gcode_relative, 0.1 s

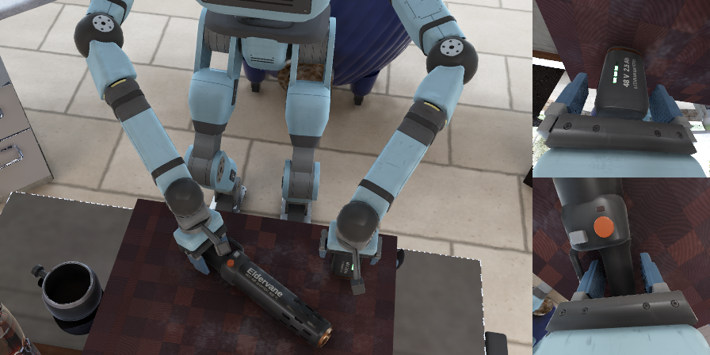R 789 21 982, 18 31 -93, 85 -52 0, 55. L 748 309 1021, -23 0 -97, 1 -100 -1, 94. Camera 1430 231 2135, -60 -9 -79, -16 99 1

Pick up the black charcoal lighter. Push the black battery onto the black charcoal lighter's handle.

T1 G91 G1 X0.7 Y0.1 Z-0.8
